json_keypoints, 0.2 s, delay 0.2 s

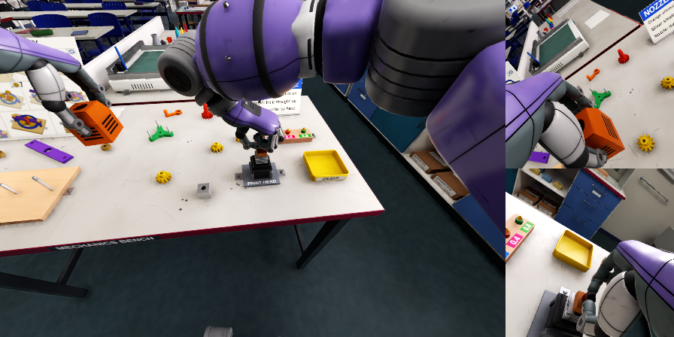R 503 24 95, 0 -9 -100, 5 -99 9, 3, tips 18 33 106, 19 59 108, 6 43 68, -10 40 61. L 427 320 207, 0 0 -100, -97 -24 0, 45, tips 15 -18 124, 24 -78 125, 6 -78 125, -10 -44 55. Camera 196 10 378, 66 8 -75, 12 -99 0
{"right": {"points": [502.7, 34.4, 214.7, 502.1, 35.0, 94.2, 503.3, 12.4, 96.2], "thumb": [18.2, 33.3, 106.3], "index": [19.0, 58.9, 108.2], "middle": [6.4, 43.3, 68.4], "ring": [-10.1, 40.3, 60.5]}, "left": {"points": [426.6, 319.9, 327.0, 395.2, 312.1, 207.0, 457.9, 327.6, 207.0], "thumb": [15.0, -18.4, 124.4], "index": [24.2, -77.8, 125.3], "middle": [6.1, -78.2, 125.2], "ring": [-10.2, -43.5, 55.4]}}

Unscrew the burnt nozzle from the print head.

{"right": {"points": [498.3, 29.3, 213.6, 498.3, 28.8, 93.2, 513.7, 16.2, 94.9], "thumb": [19.3, 41.7, 102.6], "index": [20.3, 49.8, 103.4], "middle": [6.4, 43.3, 64.5], "ring": [-10.1, 41.6, 56.8]}, "left": {"points": [426.8, 319.7, 327.0, 402.7, 313.8, 207.0, 450.7, 325.6, 206.9], "thumb": [16.6, -37.4, 120.5], "index": [23.3, -68.0, 123.7], "middle": [5.8, -69.1, 123.2], "ring": [-10.1, -43.6, 55.3]}}
